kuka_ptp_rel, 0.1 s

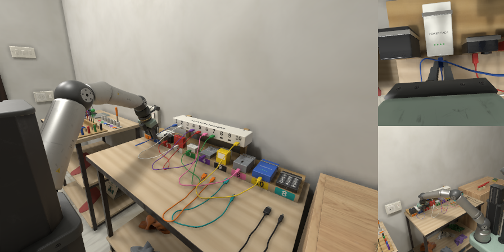R joints 48 37 -18 73 1 52 29, 358 -599 51, 1 -37 -93, -100 -1 0, 12. Torso joints 247. Base. Camera -393 -30 423, 62 -72 -31, -76 -65 2

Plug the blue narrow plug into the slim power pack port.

PTP_REL {A1 -0.13, A2 -0.05, A3 -0.21, A4 0.27, A5 -0.18, A6 -0.85, A7 0.18}
GRIP(0.0)
